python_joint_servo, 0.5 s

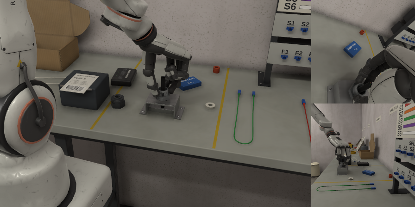R joints 7 4 135 -67 18 76, 547 -94 939, -1 0 -100, 87 -50 0, 26, tips 21 43 176, 34 89 178, 9 89 178, -14 57 94, -30 55 84. Torso joints 539. Camera -302 -378 1418, 81 29 -51, 34 -94 0
arm.servo_j([0.124, 0.061, 2.349, -1.171, 0.312, 1.319])
arm.gripper.move(0.026)
arm.move_thumb(0.021, 0.043, 0.176)
arm.move_index(0.034, 0.089, 0.178)
arm.move_middle(0.009, 0.089, 0.178)
arm.move_ring(-0.014, 0.057, 0.094)
arm.move_little(-0.030, 0.055, 0.084)
torso.move(0.539)

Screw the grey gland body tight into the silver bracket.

arm.servo_j([0.124, 0.060, 2.349, -1.171, 0.314, 1.323])
arm.gripper.move(0.008)
arm.move_thumb(0.022, 0.055, 0.173)
arm.move_index(0.032, 0.083, 0.177)
arm.move_middle(0.009, 0.083, 0.176)
arm.move_ring(-0.014, 0.057, 0.090)
arm.move_little(-0.029, 0.057, 0.080)
